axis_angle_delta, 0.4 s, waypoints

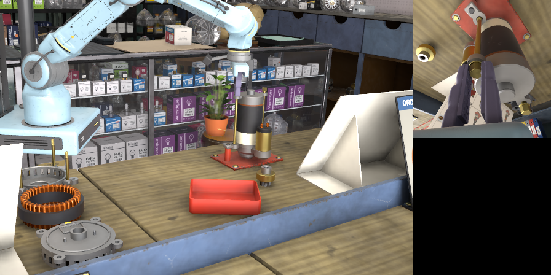R 669 -115 223, 0 0 -100, -8 100 0, 12. Base. Camera 615 -1601 527, -2 96 -29, 100 3 3

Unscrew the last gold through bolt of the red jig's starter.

position: -0.6 -0.2 0.0; rotation: 0.00 0.00 1.00 50.4; gripper: 0.0
base: 0.0 0.0 0.0
